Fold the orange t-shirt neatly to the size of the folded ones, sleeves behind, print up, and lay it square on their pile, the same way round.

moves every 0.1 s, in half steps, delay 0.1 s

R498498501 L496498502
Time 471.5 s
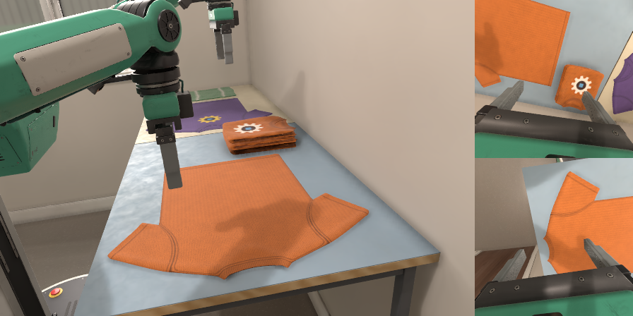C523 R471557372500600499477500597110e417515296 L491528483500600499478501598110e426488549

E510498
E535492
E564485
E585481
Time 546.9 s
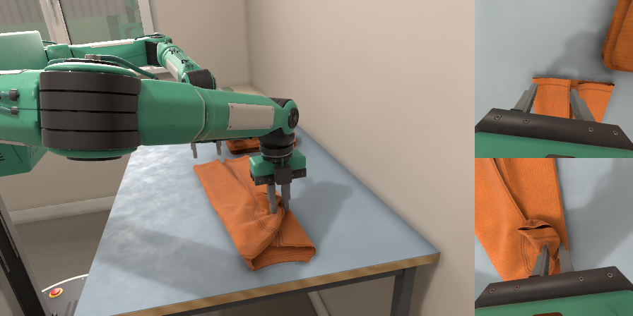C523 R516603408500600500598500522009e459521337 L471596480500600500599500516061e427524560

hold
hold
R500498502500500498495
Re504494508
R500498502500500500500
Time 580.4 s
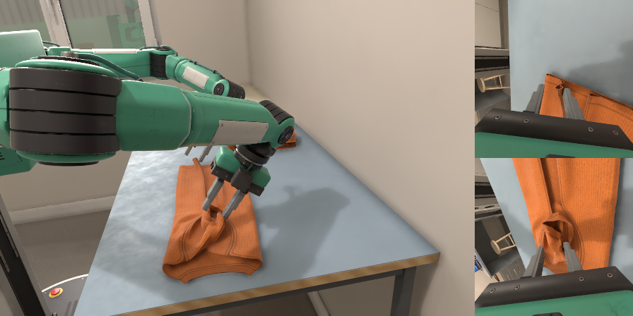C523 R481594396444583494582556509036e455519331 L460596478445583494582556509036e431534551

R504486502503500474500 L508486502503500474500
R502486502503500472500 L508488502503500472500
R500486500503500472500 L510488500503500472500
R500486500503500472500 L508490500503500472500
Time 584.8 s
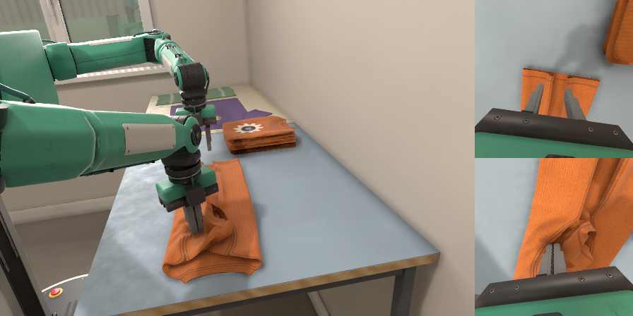C523 R471604394503600502584496554002e437518310 L467591478501600500599499511039e426521560

hold
R498500500
R498502502
hold
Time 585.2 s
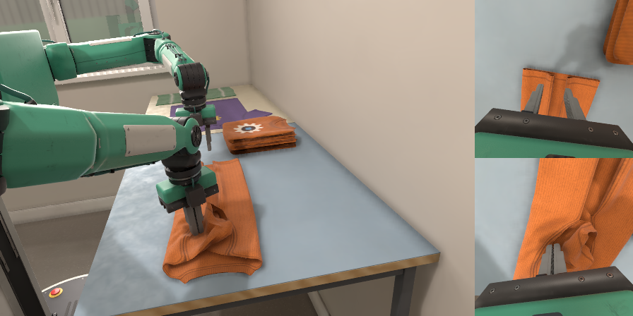C523 R471604394503600502584496554002e438518310 L467591478501600500599499511039e426521560

hold
hold
R498498500500500500495
R498500500
R498502502
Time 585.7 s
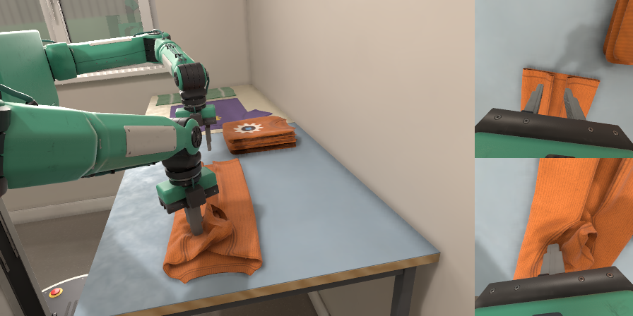C523 R471605394503600502584496554000e438519310 L467591478501600500599499511039e426521560

R498502502
R498502502
hold
hold
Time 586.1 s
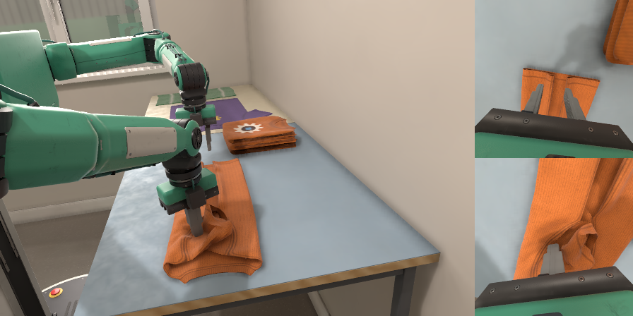C523 R471605394503600502584496554000e438519310 L467591478501600500599499511039e426521560

R498500500
hold
hold
hold
R498502502
hold
hold
R498500500
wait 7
R500502502500500500511
R504502504
R506500506500500500517
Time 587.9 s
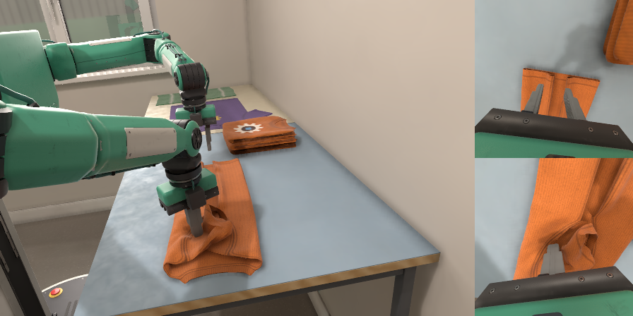C523 R471606394503600502584496554003e438519310 L467591478501600500599499511039e426521560

R508500506
R508500506500500498509
R508500506
R508500506500500500509
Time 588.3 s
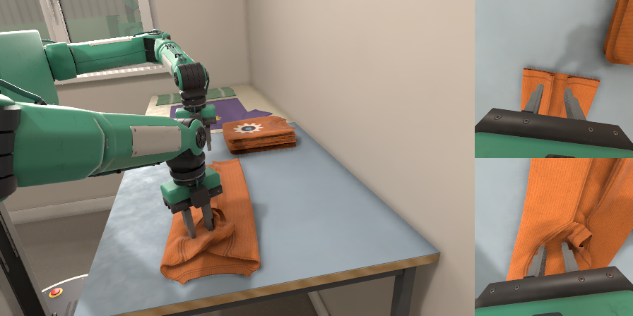C523 R473605395503600503584496554029e439519311 L467591478501600500599499511039e426521560

R508500506
R508500506500500500509
R508500508
R508500508500500498509
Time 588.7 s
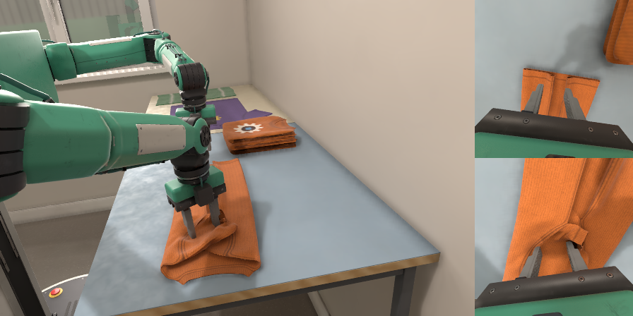C523 R475605396503600502584496554047e441519313 L467591478501600500599499511039e426521560

R508500506
R504500504
R502500502500500500500
hold
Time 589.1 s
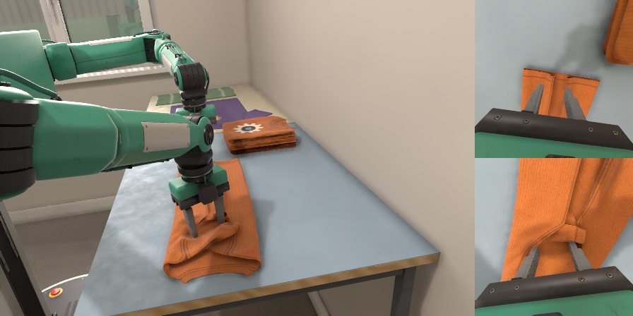C523 R477605398504600502584496554056e442519314 L467591478501600500599499511039e426521560

hold
hold
R500500502500500500509
R504500504
R508500506500500498509
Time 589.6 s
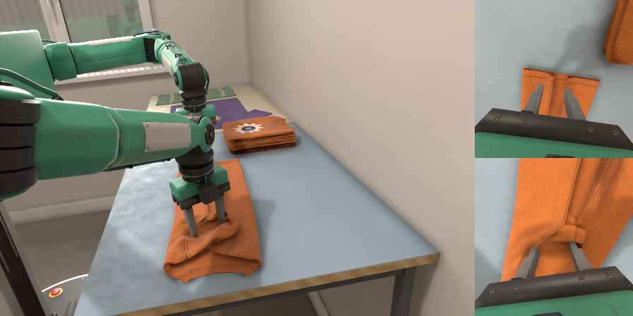C523 R477605398503600502584496554065e442519314 L467591478501600500599499511039e426521560

R508500506
R506500506500500500509
R508500508
R508500508500500500509
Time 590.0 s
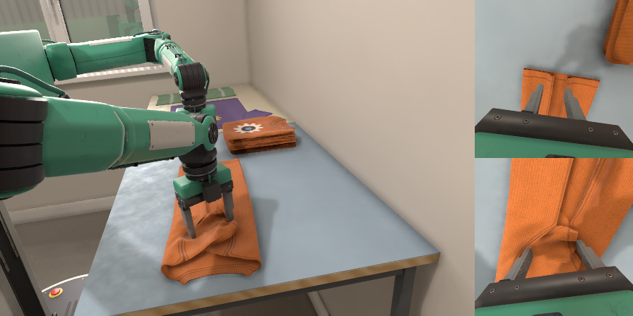C523 R479605399503600502584496554083e444519315 L467591478501600500599499511039e426521560

R508500506500500498500
R508500506500500498509
R508500506
R506500506
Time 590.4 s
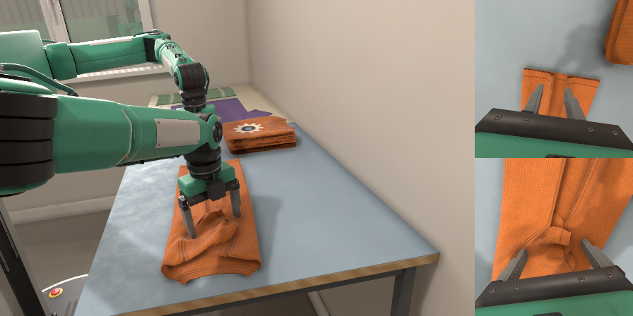C523 R481605400503600502584497554101e445519318 L467591478501600500599499511039e426521560

hold
hold
hold
R498490502500500500500
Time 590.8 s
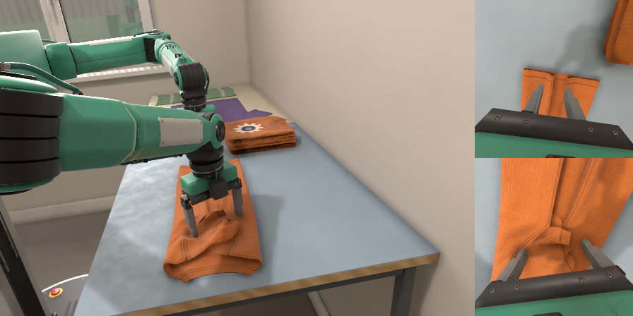C523 R481605401503600502584497554101e446519318 L467591478501600500599499511039e426521560

R498480502500500500497
R498468504
R498458504500500500500
R496452508498500502500
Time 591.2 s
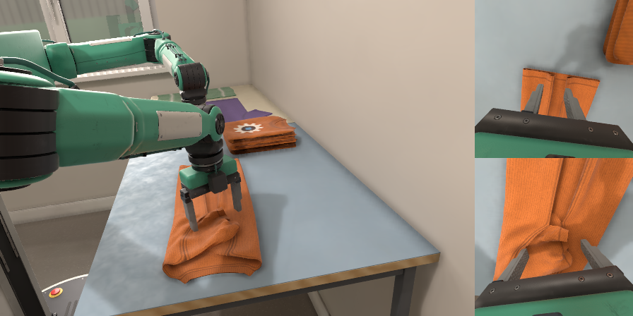C523 R481599401502600502584497554098e445517317 L467591478501600500599499511039e426521560

R496456510
R496466512498500502500
R496476508500500502503
hold
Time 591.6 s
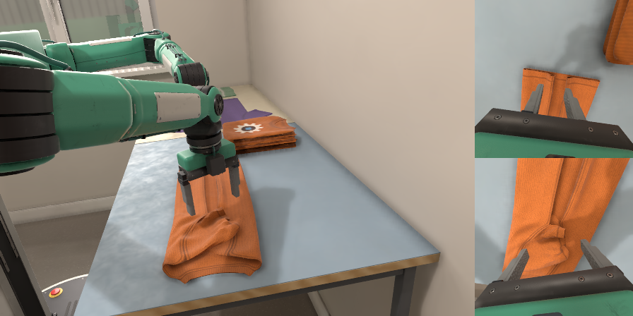C523 R481593403501600500584499554099e446515318 L467591478501600500599499511039e426521560

R498494502
hold
hold
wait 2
R500498498500510500489
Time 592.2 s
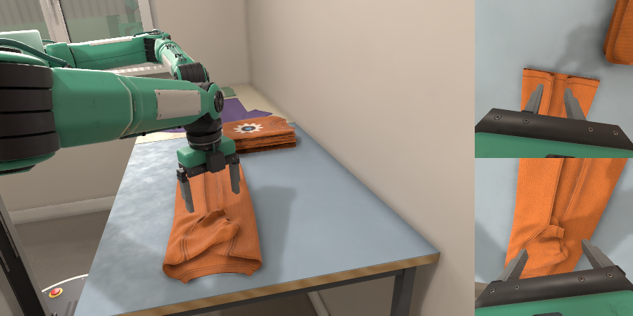C523 R481592403501600501584499554101e446514318 L467591478501600500599499511039e426521560

R500498496500522500479
R500498496500528500500
R500496496500528500488e502494504
R502496496500528502500
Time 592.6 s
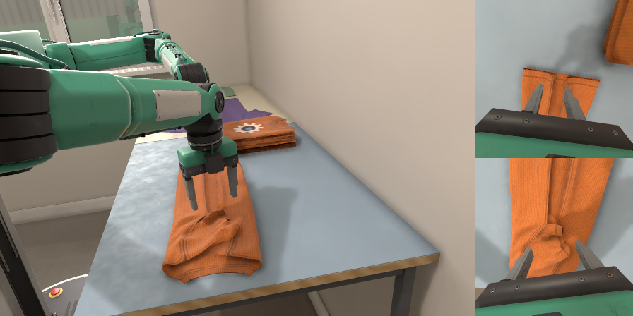C523 R481592402501600501591499540070e445514318 L467591478501600500599499511039e426521560

R502498498500530502490
R500500496500532500500
R500500496500534500489
R500498496500536500500
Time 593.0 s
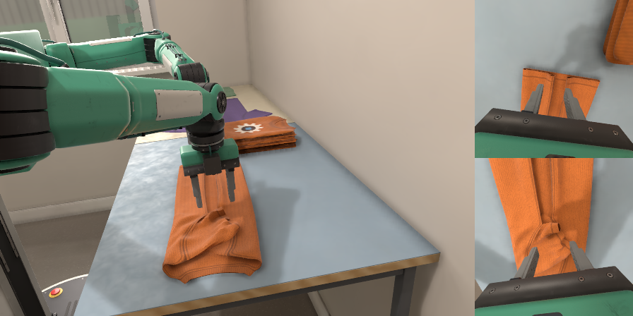C523 R482591401500600501598499519049e445514317 L467591478501600500599499511039e426521560

R500498498500536500489
R500500498500536502500
R500500498500536502489
R500500498500538500500e502496502
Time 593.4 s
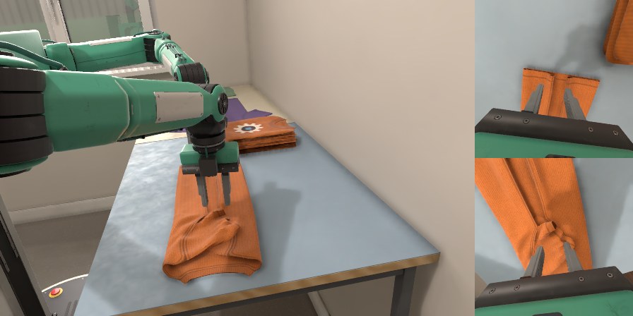C523 R483592400499600501599501488025e444515317 L467591478501600500599499511039e426521560

R500502498500538500489
R500502498500538500500
R500504498500538500493
R500502500500538500500
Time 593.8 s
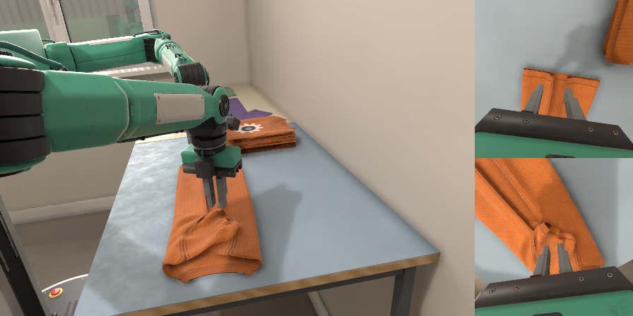C523 R483593400500600501592501460005e444515317 L467591478501600500599499511039e426521560

R498504500500538502500
R498504500500538502500
R498506500502538500500
R498506500502538500500e500498500
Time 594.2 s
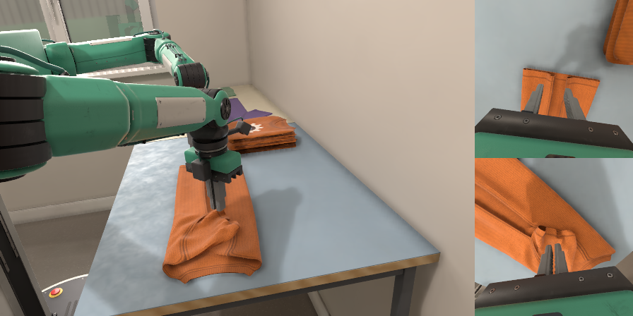C523 R483594400499600502579502439005e444515317 L467591478501600500599499511039e426521560

R498506498500538500500
R500506500500538500500
R498508500500536502500
R498508500500534502500
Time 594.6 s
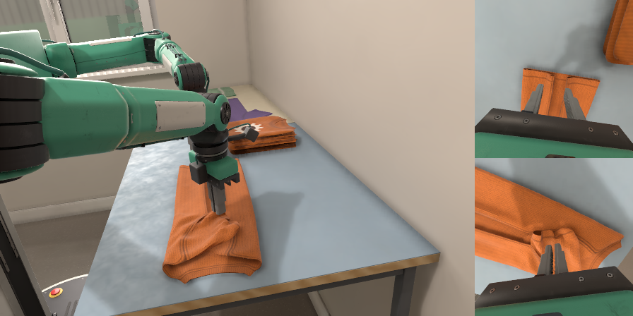C523 R483596399499600503559502419005e444515316 L467591478501600500599499511039e426521560

R498508500500534500500
R500508500500534500500
R498510500500534500500
R498510502500532500500
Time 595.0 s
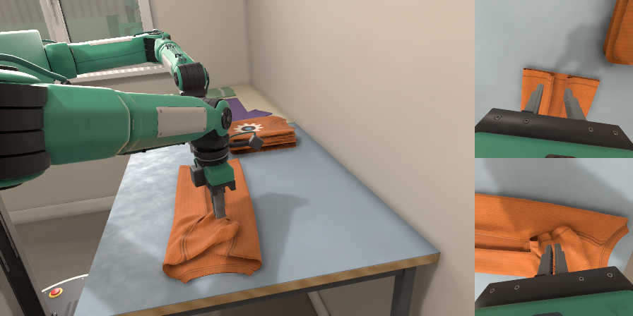C523 R484598399499600503536503407005e444517316 L467591478501600500599499511039e426521560

R498510502500530500500
R498510500500528500500e504500504
R498512500500526500500
R498510502500522500500
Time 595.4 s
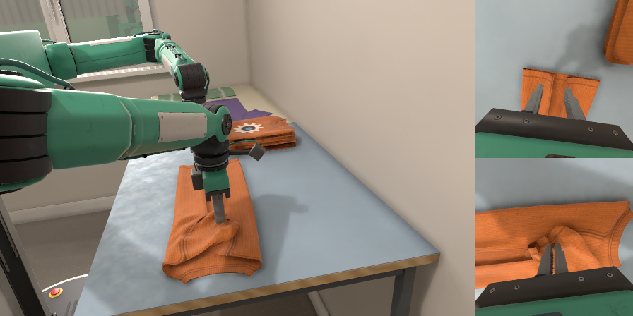C523 R483601399500600503512503401005e444518316 L467591478501600500599499511039e426521560

R498510502500516500497
R500510500500508500500
R498510500500502500505
R498506502500500500507
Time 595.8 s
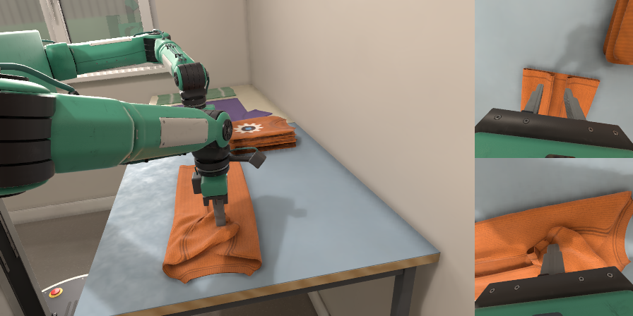C523 R484604399500600503505503400000e445519317 L467591478501600500599499511039e426521560

hold
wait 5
R498500500
R498502500
hold
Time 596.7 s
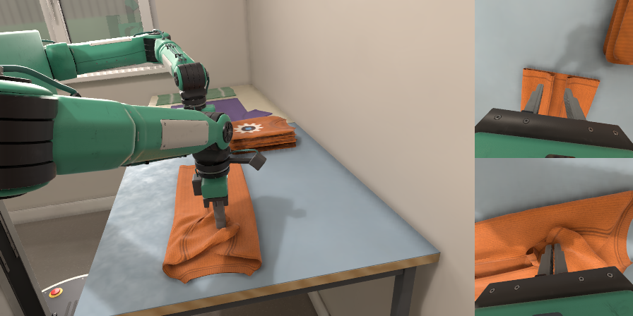C523 R484605399500600503505503400004e445519317 L467591478501600500599499511039e426521560

R498502502
hold
hold
hold
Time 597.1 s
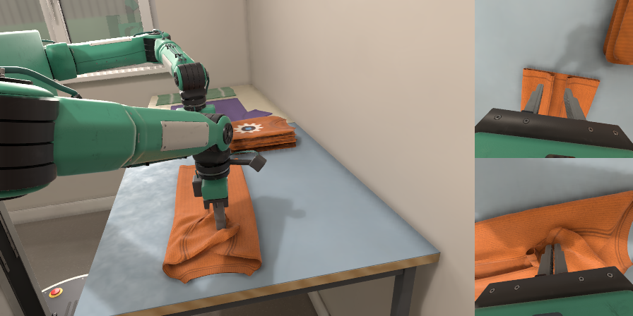C523 R484605399500600503505503400004e445519317 L467591478501600500599499511039e426521560

R498500502
R498502502
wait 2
R498500500500500500509
R498500504
R498500508500500500510
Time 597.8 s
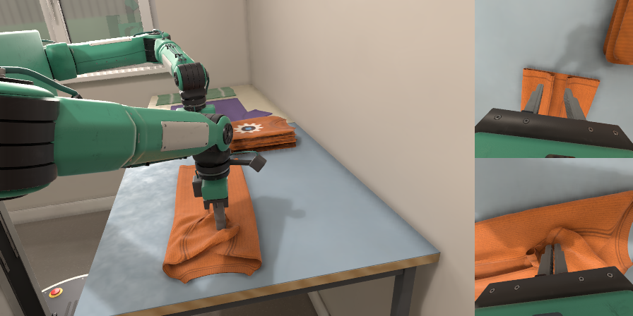C523 R484605399500600503505503400012e445520317 L467591478501600500599499511039e426521560

R498502510
R498500510500500500509
R496500512
R496500512500500500509
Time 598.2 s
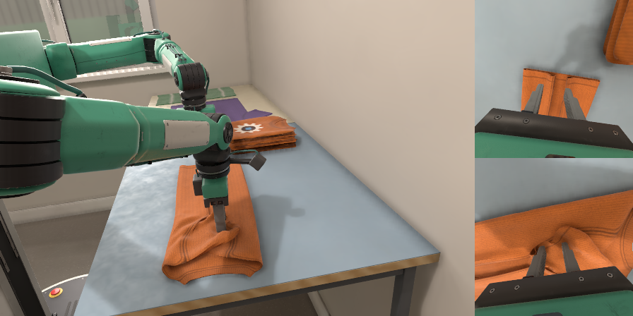C523 R484605401500600503505503400031e446520319 L467591478501600500599499511039e426521560

R498500512
R498500512500500500509
R498500512
R498500512500500500509
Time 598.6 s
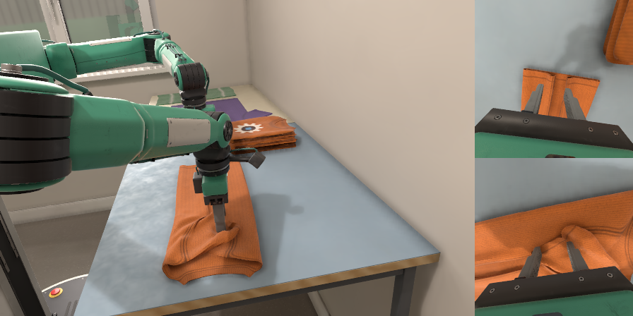C523 R483605403500600503505503400049e447520320 L467591478501600500599499511039e426521560

R498500512
R498500512500500500509
R498500512
R498500512502500500509
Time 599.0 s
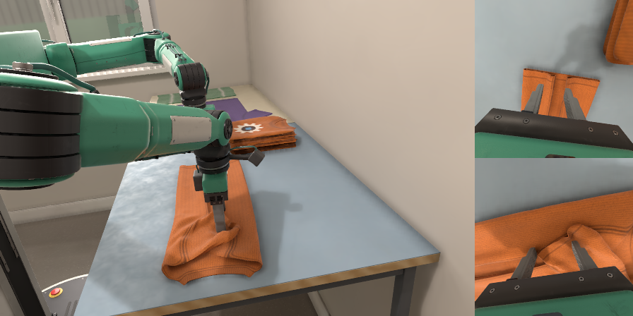C523 R483605405500600502505502400067e449520322 L467591478501600500599499511039e426521560

R498500512
R498500512
R498500510
hold
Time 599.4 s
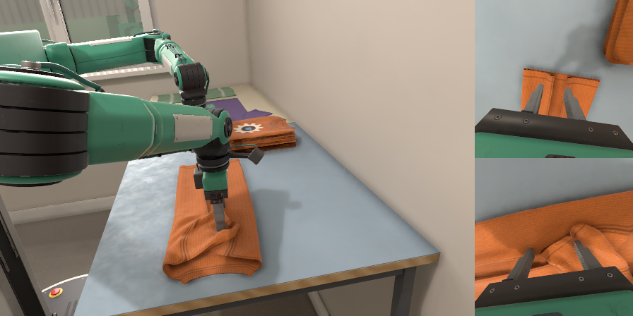C523 R483605407500600503505503400076e450520323 L467591478501600500599499511039e426521560

hold
R498500500500500500497 L496498500500498500500
R498496502 L492498500498490500500
R498490504500500500497 L488498500498480500500
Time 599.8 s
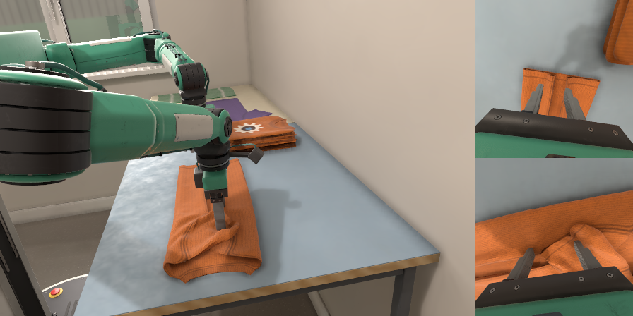C523 R483605408500600502505502400073e450520324 L467591478501600500599499511039e426521560

R498484504 L484498502498474500500
R500480506500500502497 L482496499498472498500
R500476510 L482498499496470498500
R500474514500500502497 L482500499496468498500
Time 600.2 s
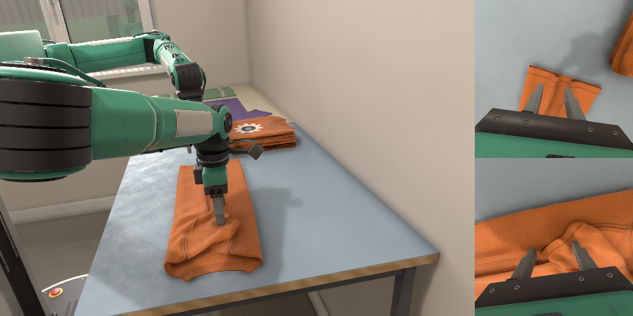C523 R483603409499600502505502400067e451519324 L464591478501600499596499528039e425521562

R501474520498500502500 L482500501496468498500
R503474524498498502497 L482500499496468498500e494498508
R503474530 L484500500496466500500
R501474536498500502497 L484500500498464500500
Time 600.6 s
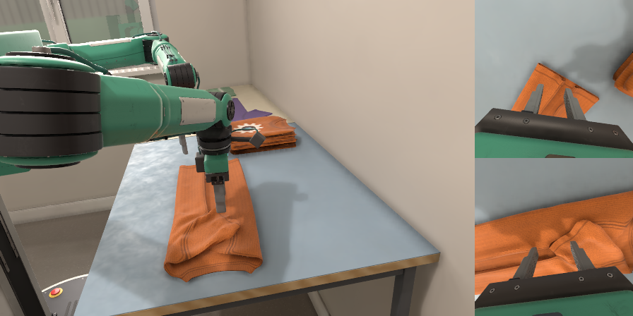C523 R484597412497600501506502400061e453517327 L461591478503600496586499550039e424522564

R503474544498500502500 L484502500496464498500
R504474552498498502497 L486502500496464498500
R506478556498498502500 L486502500496464498500
R506480560498500502497e530486563 L486504500496464498500
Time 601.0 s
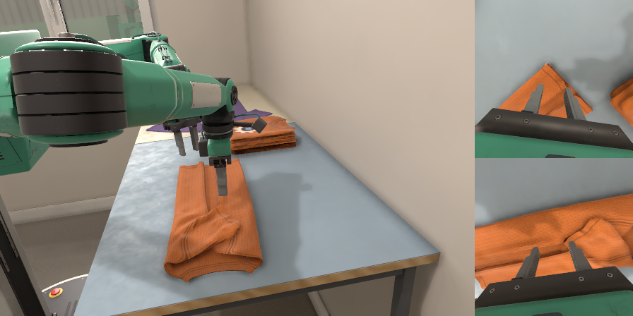C523 R485592423496600500507500400055e459514338 L458591477506600495567500574039e422523566

R506482566498500502500 L488506498496464498500
R508482570498498502497 L490506498496464500500
R508486572498498502500 L490506500496464500500
R508490574498500502497 L490506500498464498500e498506504
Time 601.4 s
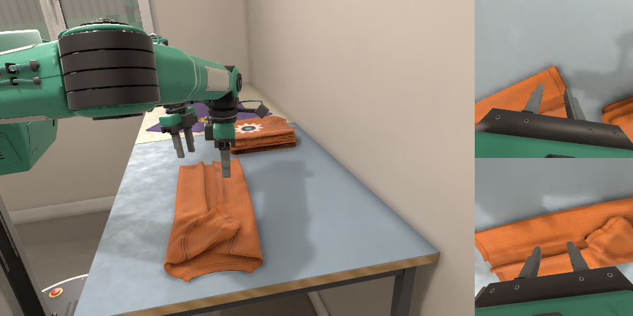C523 R487589435494600498507499400049e464512348 L456593477508599494548502588039e422525567

R506494574498500502500 L492506498498464498500e500502502
R506496574498498502497 L494506498496466498500
R506498572498498502500 L494506498496468498500
R506502568498500502497 L494506500496468498500
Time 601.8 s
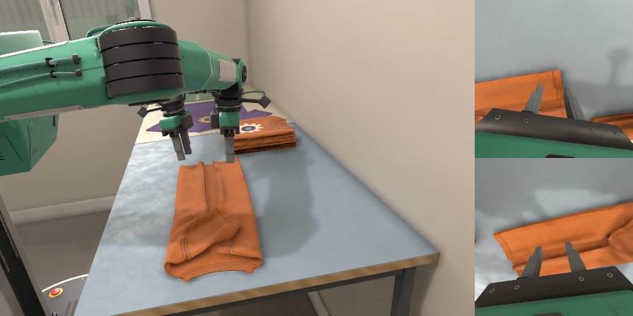C523 R488587451492600496508497400043e468513364 L455594477511599494523504597039e421526568

R506506562498500502500 L496506498498470498500
R504510558498498502500 L496508498498472500500
R502512554500498502500 L498508498498474500500
R503514548500500502500 L498506500498476498500
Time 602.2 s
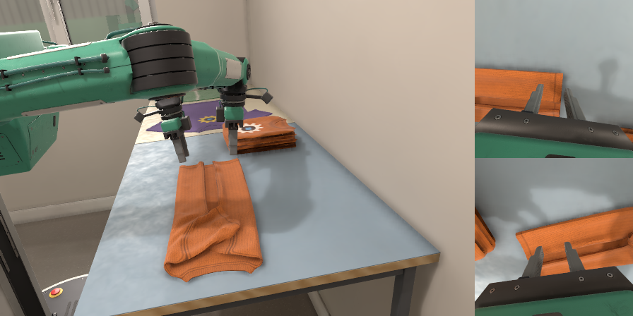C523 R490589465490599494509495401040e470515380 L454596476513599494501506600039e421528567

R503514542498500502500 L498502498498486498500
R501516536 L498500498
R499518530 L498498500500498500500
R499518524500498500500
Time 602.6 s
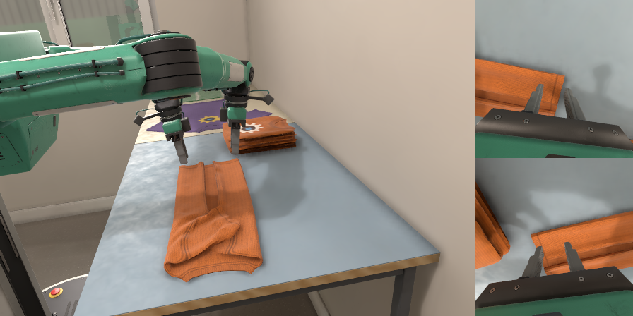C523 R491593476488599493509494401040e470519392 L454597476514599494489507599039e421530568

R499516518 L498498498
R498514514498500502500
R498512508
R498510506
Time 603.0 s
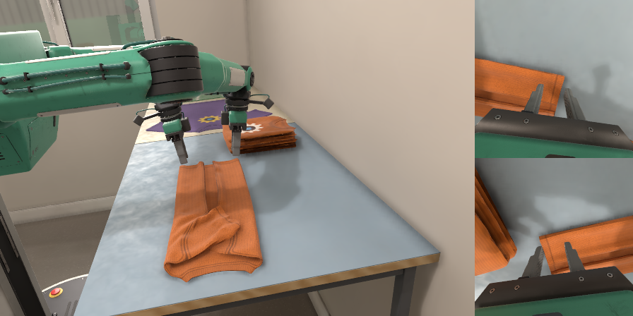C523 R491596479487599492510493401040e470521396 L454597476514599495489507599039e421530567

R500506504
hold
R498498498
hold
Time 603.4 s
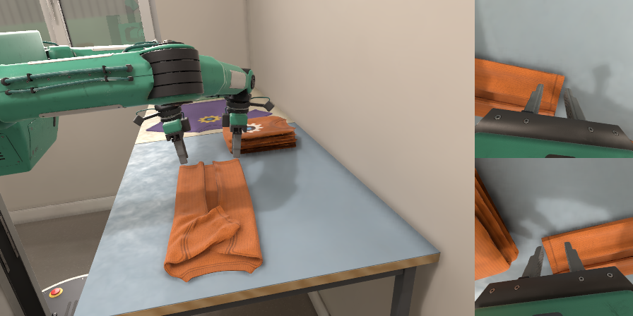C523 R491598481487599492510493401040e470522398 L454597476514599495489507599039e421530567

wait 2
R500498498 L500500498
R500498496
hold
L498498498
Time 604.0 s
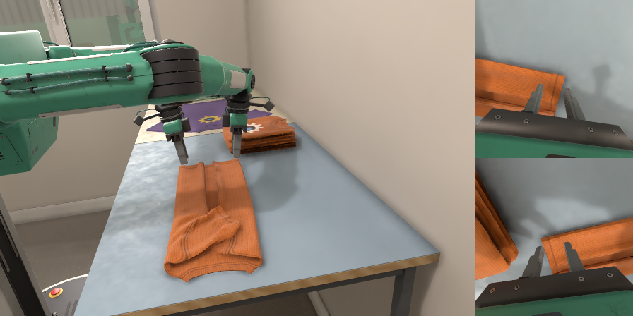C523 R491598480487599492510493401040e470522397 L454597476514599495489507599039e421530567

hold
hold
R498502500 L500500498
R496504500500500498500 L500504498500502502500
R494510500500498496500 L498510500500502504500
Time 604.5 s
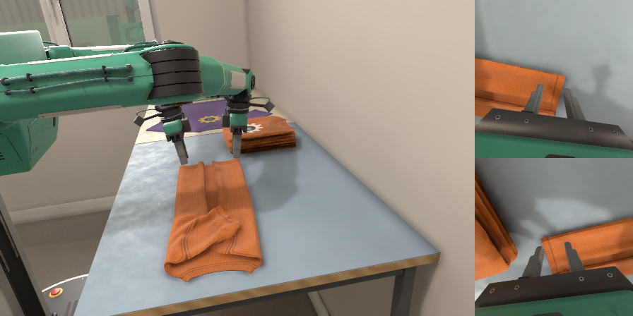C523 R491598480487599492510493401040e470522397 L454598476514599495489507599039e421530567

R492514500500498494500 L498514500500500506500
R490518502502500494500e502504504 L498518500500500506500
R490518504502500494500e500502506 L498518498498500506500
R492516502500500494500 L498518500498500506500
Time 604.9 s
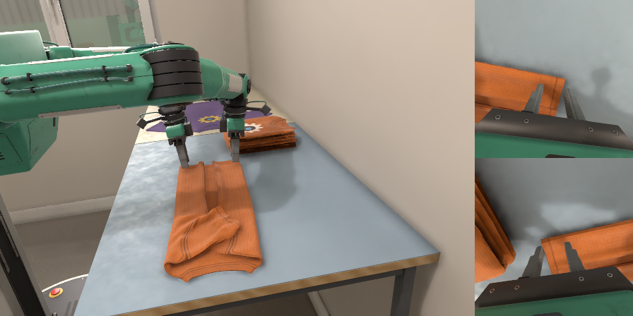C523 R489602481491599492510493401040e470523397 L454601476510599494489507599039e421532567

R492514502500498494500 L498516500500502506500
R492510502 L500510500e502502498
R494508500500500496500 L500506498500500502500e502500498
hold
